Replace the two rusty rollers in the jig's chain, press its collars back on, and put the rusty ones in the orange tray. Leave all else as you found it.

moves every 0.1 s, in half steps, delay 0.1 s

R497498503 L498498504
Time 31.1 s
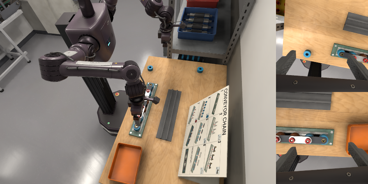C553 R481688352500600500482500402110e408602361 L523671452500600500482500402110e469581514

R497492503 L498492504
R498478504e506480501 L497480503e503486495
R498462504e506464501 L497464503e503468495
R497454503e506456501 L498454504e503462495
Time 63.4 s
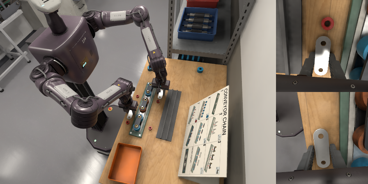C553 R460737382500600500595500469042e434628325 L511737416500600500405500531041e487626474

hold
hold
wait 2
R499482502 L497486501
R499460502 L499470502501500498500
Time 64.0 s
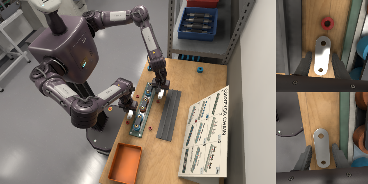C553 R460737382500600500595500469042e433627325 L511737416500600500405500531042e487625474

R505436504e495458497 L503458503503508497500
R515424507 L509452509509518495512
R537430515 L527456519513526495500
R559446525 L544464529516528494500e496488480
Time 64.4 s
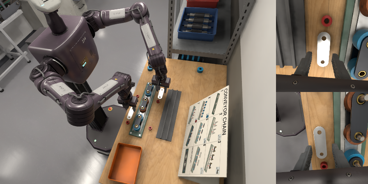C553 R462723383501600500595500469042e433618326 L513728417503600505408501540042e486618473

R574466530 L557474535515530491500e497494483
R578484532 L561484539515530491500e499504488
R561498526 L565488541514530489500e501510489
R538506518 L562492542514530489500e500506491
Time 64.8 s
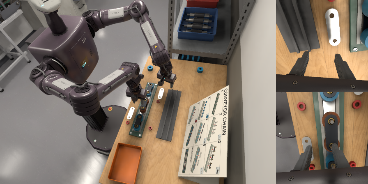C553 R479716389500600500595500469042e440617335 L527723425511598515420500560054e486618472

R516504508 L561494539513530486500e501506494
L562496537511530485500e503514503
R496500498 L563498540511530485500e505522513
L563500540511530485500e506530520
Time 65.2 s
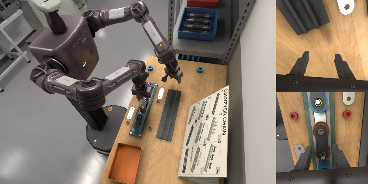C553 R482717391500600500595500469042e441618337 L541722434524595520436500577054e487620474

L563502540511530485500e504528524
L563504540509530484500e503528532
L563502540508532484500e505530537
L561504539508530484500e501526536
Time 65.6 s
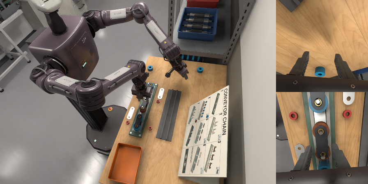C553 R483718391500600500595500469042e441617337 L556723443539590519456500590054e488625482

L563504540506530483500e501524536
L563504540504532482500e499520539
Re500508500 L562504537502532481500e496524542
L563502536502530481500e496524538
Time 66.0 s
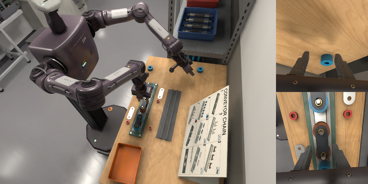C553 R482718391500600500595500469042e441618337 L571724452554583512479500598054e487629492

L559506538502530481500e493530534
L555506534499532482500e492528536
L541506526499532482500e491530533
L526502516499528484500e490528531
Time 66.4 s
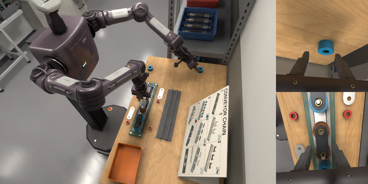C553 R482718391500600500595500469042e441618337 L584726460566575499502500600054e485634501

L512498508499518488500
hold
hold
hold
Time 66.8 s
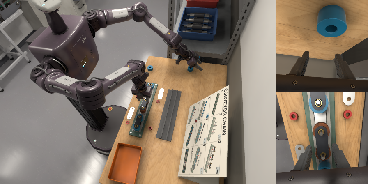C553 R482717391500600500595500469042e441618337 L587726461570571491513500599054e484636504

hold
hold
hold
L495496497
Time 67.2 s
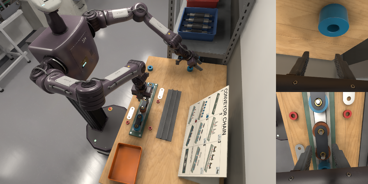C553 R483718391500600500595500469042e441618337 L587727461570571491513500599054e484636504

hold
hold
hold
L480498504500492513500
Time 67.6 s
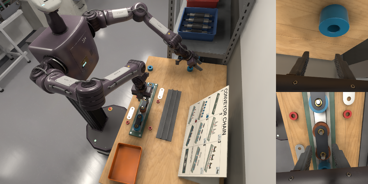C553 R482718391500600500595500469042e441618337 L587726461570571491513500599054e484636504

L461498508502484525500
L442496511502480529500
L430496514501480531500
L438498515501480531500
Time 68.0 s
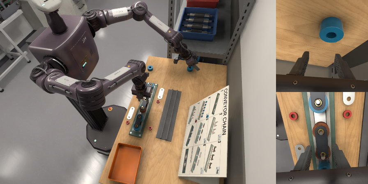C553 R483718391500600500595500469042e441618337 L578726463557582499501500600054e484632505

L454498509500482529500
L475496502499490517500
L489498499499496506500
L496498500
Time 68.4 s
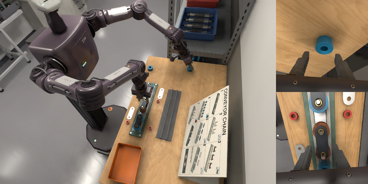C553 R483718391500600500595500469042e441618337 L570726465543590504491500600054e485632503

hold
hold
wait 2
R497498497 L497496497
hold
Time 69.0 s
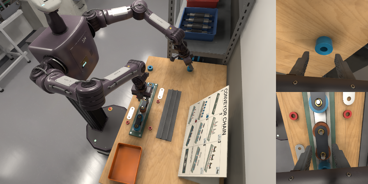C553 R483717391500600500595500469042e441618337 L570726465542591504490500600054e485632503

hold
R496500498
hold
R496504498 L497504503
R496514498 L497514505
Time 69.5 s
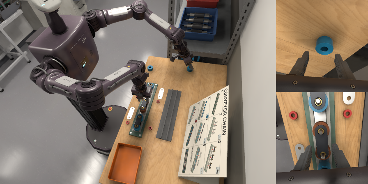C553 R482718391500600500595500469042e441618337 L570727465542591504490500600054e485632503

R498524499 L496526505
R498530499 L497532501
R498528499 L497530501
R498518499 L496520500
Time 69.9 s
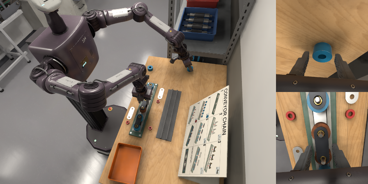C553 R483724391500600500595500469042e442622338 L570734466542591504490500600054e485635501

R496508498 L496510500
hold
R496500498
R498500499500500500460 L496496498500500500460
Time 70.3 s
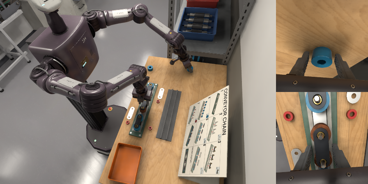C553 R482725391500600500595500469042e442622338 L570735466542591504490500600054e485636501

R498500499500500500460 L496498498500500500460
R496498498500500500460 L496498498500500500460
hold
hold
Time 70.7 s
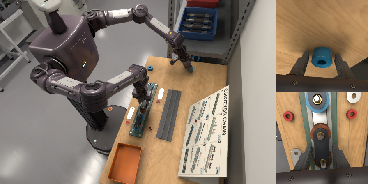C553 R482725391500600500595500469032e442622338 L570735466542591504490500600041e485636501

R498498499500500500468 L496496498500500500460
hold
R496492498 L498488499
R496484498 L497478501
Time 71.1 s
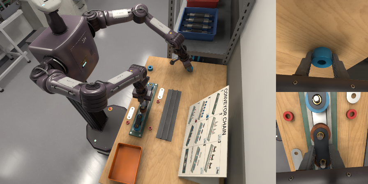C553 R483725391500600500595500469029e442622338 L570735466542591504490500600040e485636501

R496474498 L496468500
R496466500 L496468500
R497468501 L496480500
R498478499e500486504
